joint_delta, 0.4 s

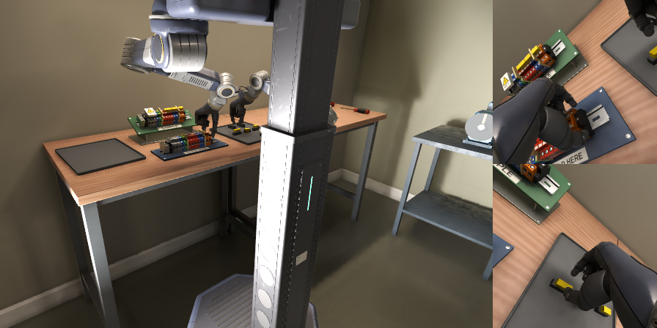R joints 84 32 -87 114 26 -74 14, 456 -262 881, 4 0 -100, 100 4 4, 11, tips 15 28 124, 15 65 125, 6 43 74, -10 40 66, -21 39 60. L joints -7 82 -110 94 43 -86 111, 417 -83 877, 4 5 -100, -100 -1 -4, 28, tips 15 -17 125, 15 -77 125, 6 -43 74, -10 -40 66, -21 -39 59. Torso joints 591. Base. Camera -579 570 1235, 70 -60 -39, -65 -76 3

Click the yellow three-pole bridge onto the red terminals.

R537478462475488539474494t500505500i500495500m499500500r500500500l500500500 L500500500500500500500501t500501499i500500500m500500500r500500500l500500500 B500500500
